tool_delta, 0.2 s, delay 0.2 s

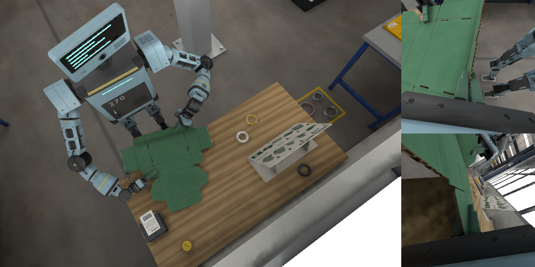R -371 1341 292, 76 12 64, 28 -95 -15, 2. L -248 1282 550, -62 69 -38, -38 15 91, 3. Base. Camera 1435, -7 93 37, 100 7 0

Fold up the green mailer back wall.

R500500500500500500498 L500500498500500500511
